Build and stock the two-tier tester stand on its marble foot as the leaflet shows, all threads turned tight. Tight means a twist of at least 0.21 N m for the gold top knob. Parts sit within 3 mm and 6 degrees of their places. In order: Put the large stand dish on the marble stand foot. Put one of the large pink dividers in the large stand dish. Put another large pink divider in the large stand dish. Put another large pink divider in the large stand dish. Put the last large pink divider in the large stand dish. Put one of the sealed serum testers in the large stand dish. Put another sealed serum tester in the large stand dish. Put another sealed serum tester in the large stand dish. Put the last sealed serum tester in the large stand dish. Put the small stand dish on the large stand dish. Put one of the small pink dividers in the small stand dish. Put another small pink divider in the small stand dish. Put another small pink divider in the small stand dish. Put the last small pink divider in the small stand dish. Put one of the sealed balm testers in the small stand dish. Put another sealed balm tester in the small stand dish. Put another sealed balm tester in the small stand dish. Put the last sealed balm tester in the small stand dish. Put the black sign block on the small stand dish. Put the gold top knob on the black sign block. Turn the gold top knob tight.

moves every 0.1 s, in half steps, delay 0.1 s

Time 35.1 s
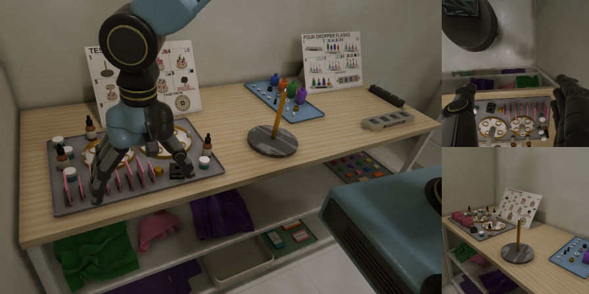C537 R469606364500600500406500466152t500408676i530590678m500590678r470590678e555459361

hold
B501500505
B503500518
B505500534
R499500496 B507500549
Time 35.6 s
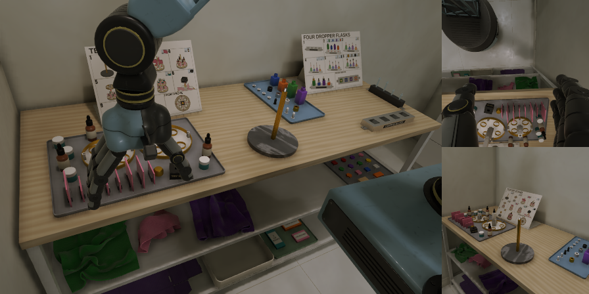C537 R468606360500600500407500463152t500408676i530590678m500590678r470590678e554459360

B508500559
B509501563
B509501561
B508500553
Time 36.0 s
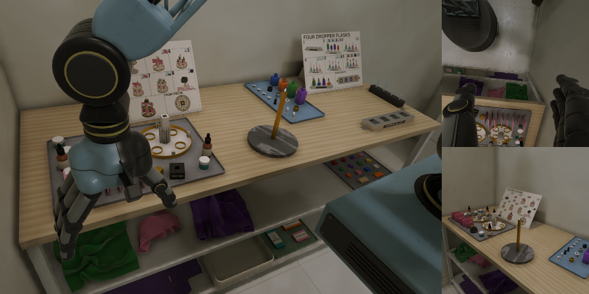C537 R463606336500600500415500448152t500408676i530590678m500590678r470590678e549459351

B506500541
B503500525
hold
R501500504
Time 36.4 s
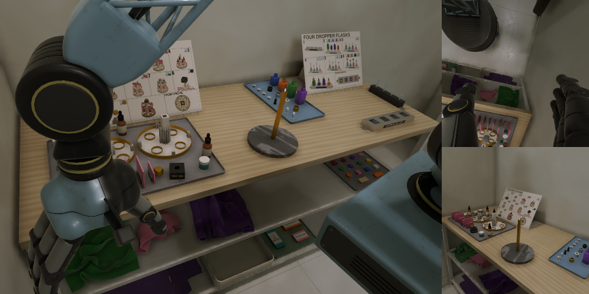C537 R463606321500600500421500439152t500408676i530590678m500590678r470590678e546459344

hold
hold
hold
Ri500502499r500502499
Ri500510495r500510495
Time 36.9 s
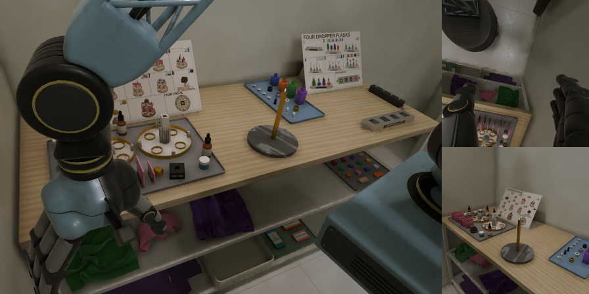C537 R463606321500600500421500439152t500408676i530590678m500590678r470590678e546459344

Ri500520490r500520490
Ri500523487r500523487
Ri500524484r500524484
hold
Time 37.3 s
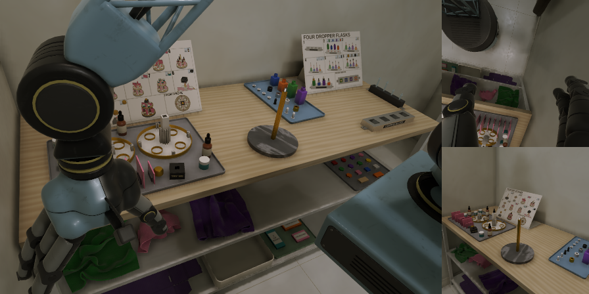C537 R463606322500600500420500439152t500408676i530608669m500590678r470608669e546459344

Ri500510492r500510492
hold
hold
R501502520502506502500t500503500m500497500
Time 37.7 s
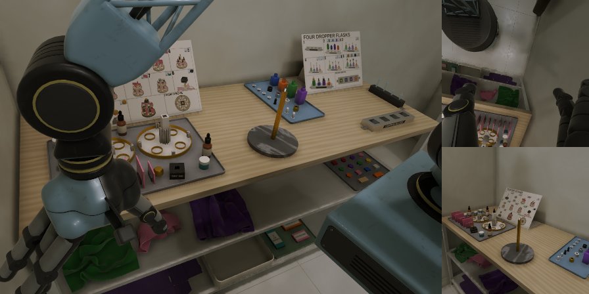C537 R463606322500600500420500439152t500407676i530625657m500590678r470625657e546459344

R500506546505514503500t500507500m500494500
R499510583507526505500t500509500m500491500
R498514613509536507500t500510500m500490500
R498516630511542507500t500510499m500490499
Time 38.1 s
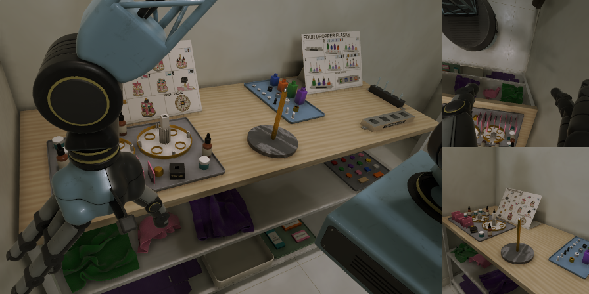C537 R463607331498600503415500448146t500414676i530625657m500584679r470625657e546458345

R498516633513544506500t500508499m500490499
R498516633515542504500t500507500m500490500
R498518633515542504500t500506500m500490500
R497518636517542504500t500507500m500489500
